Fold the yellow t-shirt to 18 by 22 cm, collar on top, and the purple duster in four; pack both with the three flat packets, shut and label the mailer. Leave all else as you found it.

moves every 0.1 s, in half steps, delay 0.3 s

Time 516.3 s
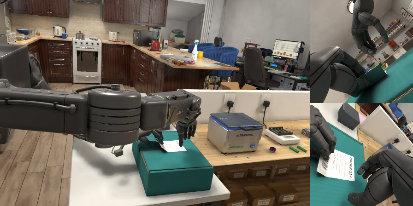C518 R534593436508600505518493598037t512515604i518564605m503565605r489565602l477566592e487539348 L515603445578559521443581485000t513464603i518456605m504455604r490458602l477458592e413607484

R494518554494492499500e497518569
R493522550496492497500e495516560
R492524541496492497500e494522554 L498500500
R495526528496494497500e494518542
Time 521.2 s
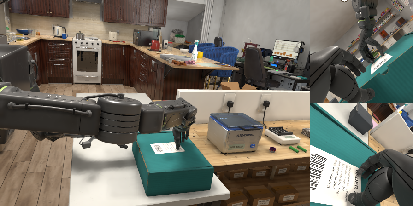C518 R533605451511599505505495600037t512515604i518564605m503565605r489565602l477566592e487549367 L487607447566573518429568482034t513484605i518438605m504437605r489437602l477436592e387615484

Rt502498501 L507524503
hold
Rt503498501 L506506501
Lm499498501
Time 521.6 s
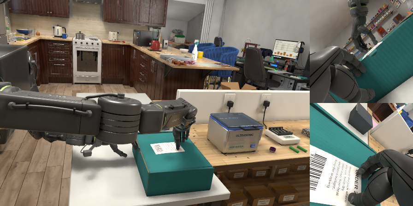C518 R533605451511599505505495600037t512515604i518564605m503565605r489565602l477566592e487549367 L488616448565574518429567481033t513484605i518438605m504439605r489437602l477436592e386615484

L504502501m499497501
Rt504497500 Lm499496502
hold
R498502500
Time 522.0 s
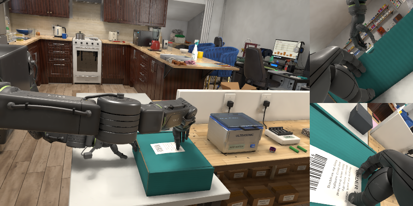C518 R533605451511599505505495600037t511515605i518564605m503565605r489565602l477566592e487549367 L488617448565574518429568481033t513484605i518438605m503440604r489437602l477436592e386615484

R496492499t504496501 Lm500496501
R487486495t504496501 Lm500496501
R471482491
R456486488t499502500
R450496484t498503499
R456508488t497503499 Lm500500499
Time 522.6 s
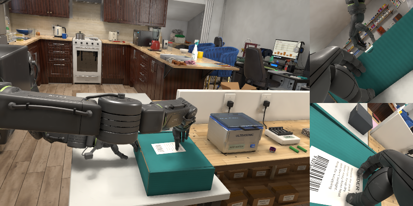C518 R533605451510599505505495600040t515512605i518564605m503565605r489565602l477566592e487549366 L489618448565574518428567481034t513484605i518438605m503436606r489437602l477436592e386615484

R471514492 Lm500502499
R485514495t499500500
R492514499e500504502
Re499500504
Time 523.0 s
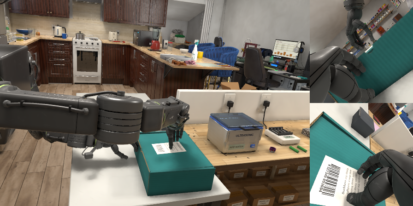C518 R526604449511599505505494600038t514514604i518564605m503565605r489565602l477566592e488546360 L489618448565574517428567481035t513484605i518438605m503435606r489437602l477436592e386615484

R496506499
hold
hold
hold
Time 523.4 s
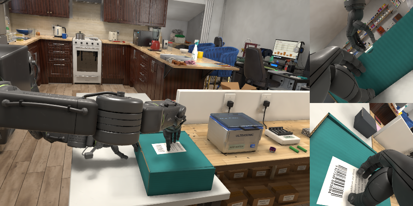C518 R524605449511599505505494600038t512514604i518564605m503565605r489565602l477566592e488545359 L489617448565574517428567481034t513484605i518438605m503437605r489437602l477436592e386615484

Rt502500501
hold
Rt503500501
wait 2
R498498500t503499500
R494488497t504499500
R479484494
R461484489t501500500
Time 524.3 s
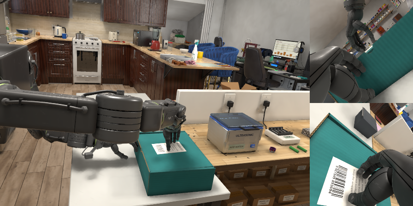C518 R524605449510599505505495600038t511514605i518564605m503565605r489565602l477566592e488545359 L489618448565574517428567481034t513484605i518438605m503437605r489437602l477436592e386615484

R450492486t498500500
R448502486
R461510489
R477514494
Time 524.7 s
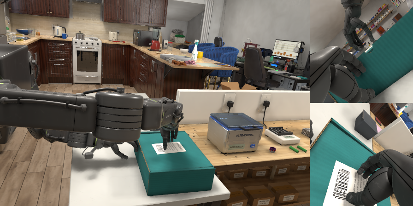C518 R520604448511599505505494600038t515514605i518564605m503565605r489565602l477566592e488543357 L489618448565574517428567481034t513484605i518438605m503437605r489437602l477436592e386615484

R488514498
R494512499e499502504
R496508499
hold
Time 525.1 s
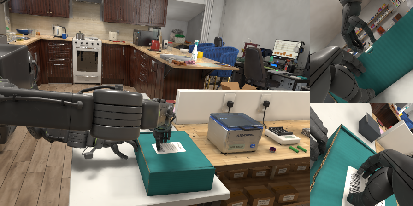C518 R515605446511599505505494600038t513514605i518564605m503565605r489565602l477566592e488541353 L489618448565574517428567481034t513484605i518438605m503437605r489437602l477436592e386615484

Rt501500500
hold
hold
R498504500
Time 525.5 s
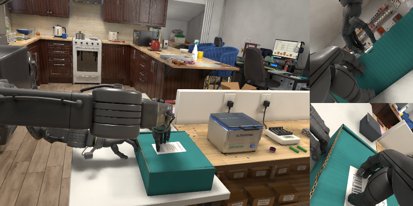C518 R514606446510599505505495600038t512514604i518564605m503565605r489565602l477566592e488541354 L489617448565574517428567481034t513484605i518438605m503437605r489437602l477436592e386615484

R498502500t502501500
R494502499
R491502496
R487502495
R485500495t503500500
R484500497
R486500497t503499500
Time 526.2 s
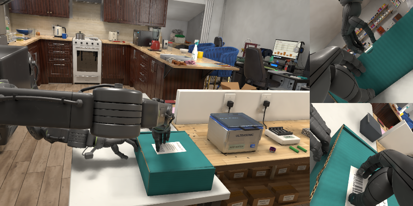C518 R514606446510599505505495600037t511515604i518564605m503565605r489565602l477566592e488540354 L489618448565574517428567481034t513484605i518438605m503437605r489437602l477436592e386616484

R490500498
hold
hold
Rt500499500
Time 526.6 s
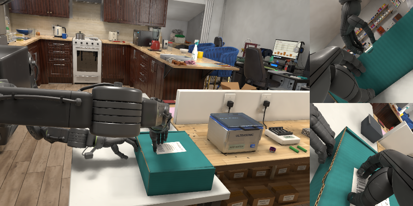C518 R512606445511599505505494600037t514514604i518564605m503565605r489565602l477566592e488539353 L489618448565574517428567481034t513484605i518438605m503437605r489437602l477436592e386616484

Rt500499501
hold
R498496498
R503488496498500502500t499499500
R518480499496500501500
R542476506494500501500
R566480515492500500500
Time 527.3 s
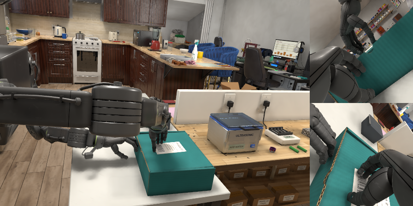C518 R512605445510599505505495600038t514514605i518564605m503565605r489565602l477566592e488539352 L489618448565574517428567481034t513484605i518438605m503437605r489437602l477436592e386616484

R584488518492500500500e501526559
R590498519e497530569
R582506517
R563512514
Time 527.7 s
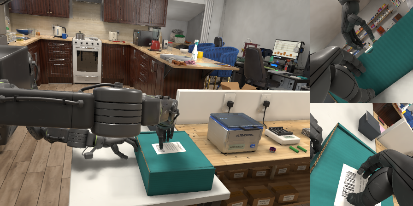C518 R521602447509600500505499600038t513514605i518564605m503565605r489565602l477566592e488541358 L489617448565574518428567481034t513484605i518438605m503437605r489437602l477436592e386615484

R539514507
R520514504
R508512501
hold
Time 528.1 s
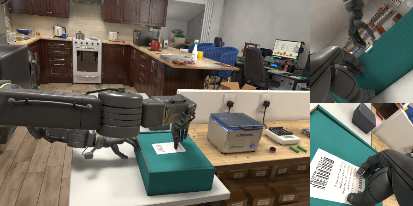C518 R532604449509600499505500600038t513514605i518564605m503565605r489565602l477566592e487545366 L489618448565574518428567481034t513484605i518438605m503437605r489437602l477436592e386615484

hold
R494502497
R491502496i500501501
R483502495
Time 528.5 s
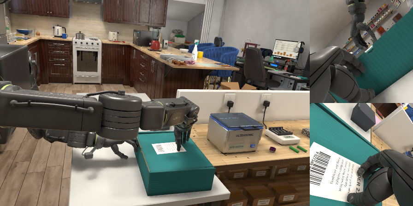C518 R534605450509600500505500600038t513514605i518564605m503565605r489565602l477566592e487548368 L489618448565574517428567481034t513484605i518438605m503437605r489437602l477436592e386615484

R477502494
R473502491498500500500
R471502491
R475504493
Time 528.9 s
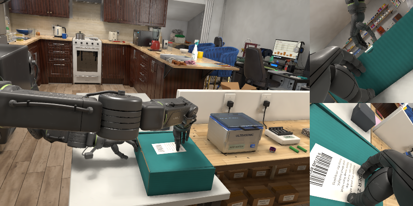C518 R532605449510600500505499600039t513514605i517565605m503565605r489565602l477566592e487547367 L489618448565574517428567481034t513484605i518438605m503437605r489437602l477436592e386615484

hold
R489502496
hold
Ri501499500
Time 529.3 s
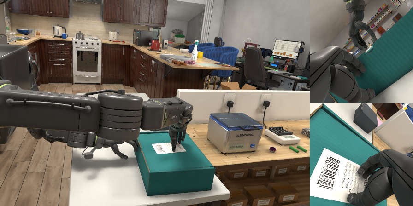C518 R529605448510600500505500600039t513514605i517565606m503565605r489565602l477566592e487546364 L489618448565574517428567481034t513484605i518438605m503437605r489437602l477436592e386615484

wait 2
R491504496i501498500
R483504495
R473506491
R469506490
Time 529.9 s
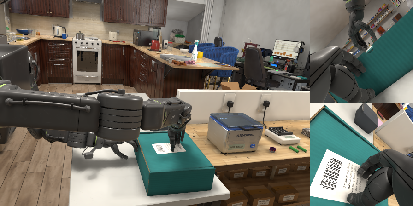C518 R528605448510600500505500600039t513514605i518565606m503565605r489565602l477566592e488545363 L489618448565574517428567481034t513484605i518438605m503437605r489437602l477436592e386615484

R465506489
R465506489e501484484
R463506489i500499500
R463506489
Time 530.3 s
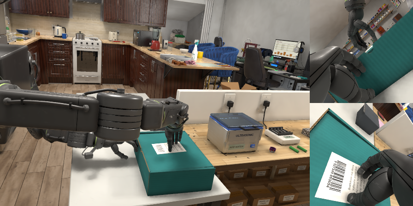C518 R525605447510600500506500600039t513514605i518565605m503565605r489565602l477566592e488544360 L489618448565574517428567481034t513484605i518438605m503437605r489437602l477436592e386615484

R463506489
R465506489
R469506490i501500500
R473504491
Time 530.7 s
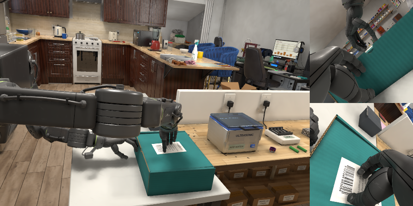C518 R519606446510600500506500600038t513514605i517564605m503565605r489565602l477566592e488541356 L489618448565574517428567481034t513484605i518438605m503437605r489437602l477436592e386614484

R479504494
R485504495
Ri501500500
hold
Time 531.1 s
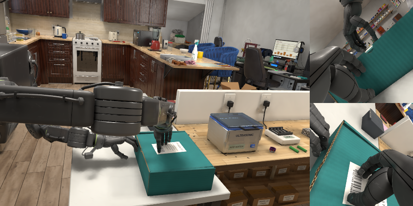C518 R515606445510600500505500600038t513514605i517564605m503565605r489565602l477566592e488539354 L489618448565574517428567481034t513484605i518438605m503437605r489437602l477436592e386614484

hold
Ri501500500
hold
hold
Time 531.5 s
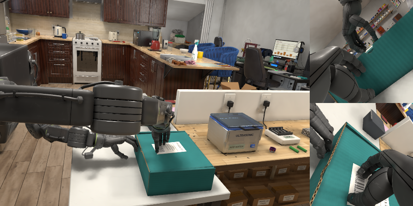C518 R514606444510600500505500600039t513514605i518565605m503565605r489565602l477566592e488539354 L489618448565574517428567481034t513484605i518438605m503437605r489437602l477436592e386614484

R496486497 L486494499
R494466497500502500500t500498500i501502501m500502501r500503500l500503500 L473486501t500502500i500498500m500499500r500498500l500498500
R491442492502508498500i500503501e496454489 L463478511498498502500
R488428486505516497500t500497500m500503500r500503500l500503500e492442476 L463472526497496504500t500503500i500497500m500498500r500498500l500497500
R486428469507524495500t500495500i499504500m500505500r500505500l500503500e487432461 L463472546495494507500t500504500i500496500m500496500r500497500l500496500
R483432448509530496500t500498500i499502500m500502500r500502500l500502500 L465472565494492509500t500502500i500498500m500498500r500498500l500498500
R481442429509534494500t500494500i500506500m500506500r500506500l500504500 L467474577494492509500t500505500i500495500m500495500r500495500l500495500
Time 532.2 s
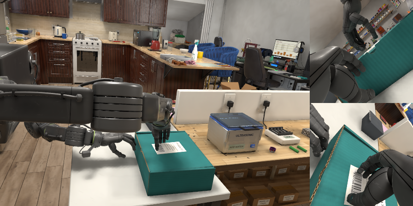C518 R513602444510600500507500600041t513512605i519567606m503566605r489567602l477569592e488536353 L486616448565574517428567481036t513485605i518436605m503436606r489435602l477434592e383614485

R479448417511536494500t500498500i500502500m500502500r500502500 L468474585494492509500t500502500i500498500m500498500r500498500l500498500
R478458412511536494500t500493500i500507500m500507500r500507500l500506499 L469474588496492509500t500507500i500493500m500493500r500494500l500496500
R478466410511536496500t500497500i500503500m500503500r500503500l500503499 L471474588496492509500t500502500i500498500m500498500r500498500l500499500e472450572
R478474410511536496500t500492500i500508500m500508500r500508500l500506498 L476476587496494509500t500507500i500494500m500494500r500493500l500495499e474444574
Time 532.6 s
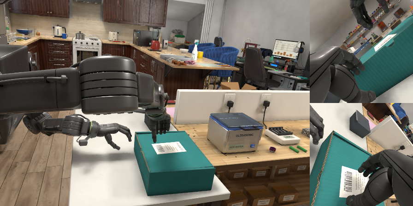C518 R511590435514599503524494597051t513508605i518571606m503571605r489572602l477573592e483523340 L479611460560578517426562475045t513489605i518432605m503432606r489431602l477429592e378610494

R476478410509536496500t500496500i500503500m500503500r500503500l500503499 L481476588497496507500t500502500i500498500m500498500r500498500l500498499e476438575
R477480408509538496500t500492500i500508500m500508500r500508500l500507497 L487476589497496507500t500507500i500493500m500493500r500493500l500493498e477436571
R475482404509538496500t500496500i500504500m500504500r500504500l500504498 L491476590497496507500t500502500i500498500m501498500r500498500l500498499e479430567
R476484400509538496500t500493499i500506499m500507500r500507500l500506497 L497476591497496507500t500507500i500493500m501493500r500493500l500495498
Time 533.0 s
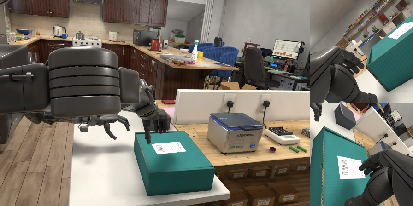C518 R508584421517598506543487589064t513501605i518578606m503578606r489578602l477578591e478523324 L475608474555582517423558471055t513495605i518427605m503427606r489426602l477425592e373602506

R474486398509538498500t500496499 L501476590497498507500t500503500i500497500m500497500r500497500l500498499
R476490402509536498500t500495499i500505499m500505500r500505500l499504498 L504478586497498506500t500508500i500492500m500492500r500492500l500494497
R478494410507532497500i500502499r500502500 L506480578497498506500t500503500i500497500m500497500r500497500l500498499
R481498425504524499500t500497499i500503499m500503499r500503500l500502499 L506484564t500507499i500493499m500492500r501493500l500495498
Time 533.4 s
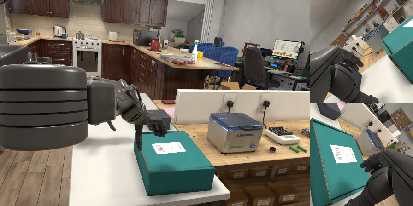C518 R504581405521597508561480577077t513494605i518584606m503584606r489585602l477584588e469527309 L474604489551584516422553469066t513500605i518421605m504421606r489421602l477421590e369590517

R486498444502518498500 L505488548499498504500t500506499i500495499m500494500r501494500
R490500466 L503492529l500496498
R495500483500506500500m500501500 Lm500498499l500497498
hold
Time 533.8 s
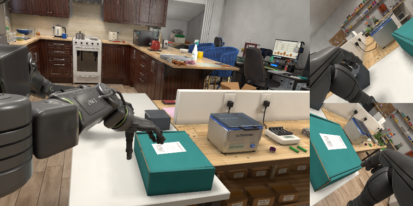C518 R501580393524597508571476566081t512491604i518586605m503588605r489589602l476587586e462531300 L475601500549586514420551467077t512505605i518415605m503416606r489415602l477417588e368582522

hold
hold
Ll499498499
hold
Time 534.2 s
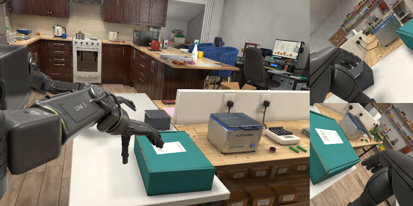C518 R500580388525597508575476562081t512490603i518589604m503590605r489590602l477588586e458533296 L475601504548587515420550467081t512511603i518411604m503411605r490410602l477414587e367579524

L498498498
hold
hold
L498498498
hold
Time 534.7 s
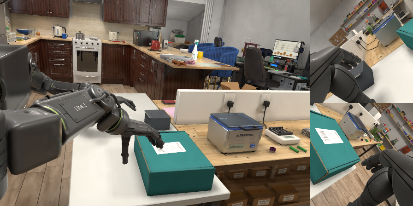C518 R500580388524597508575476562081t512489603i518589604m503590605r489590602l477588586e458533296 L475601504548587515420550467081t512511603i518411604m503411605r490410602l476412586e367579524

hold
hold
hold
hold
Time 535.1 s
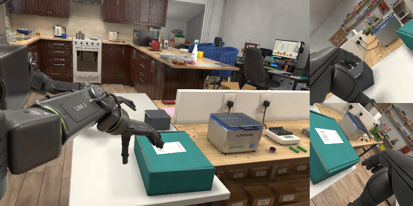C518 R500580388524597508575476562081t512489603i518589604m503590605r489590602l477588586e458533296 L475601504548587515420550467081t512511603i518411604m503411605r490410602l476412586e368579524

hold
hold
hold
hold
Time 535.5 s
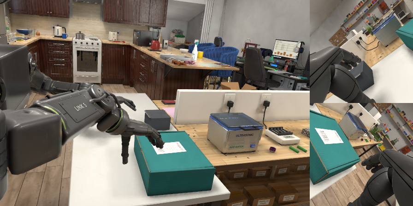C518 R500580388524597508575476562081t512489603i518589604m503590605r489590602l477588586e458533296 L475601504548587515420550467081t512511603i518411604m503411605r490410602l476412586e368579524

done
